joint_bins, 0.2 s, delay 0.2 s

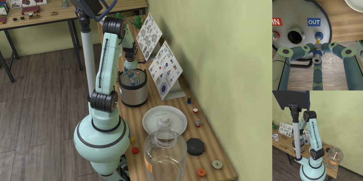R joints -61 25 118 -3 31 -167, 206 396 291, 0 9 -100, -64 -76 -7, 17, tips 0 -15 146, 14 8 146, -14 9 146. Torso joints 318. Base. Camera 7 -1027 1460, 11 73 -67, 98 -21 -6

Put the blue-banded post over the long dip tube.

128 128 128 127 127 129 4 128 128 128 128 128 128 128 128 128 128 128 128 128
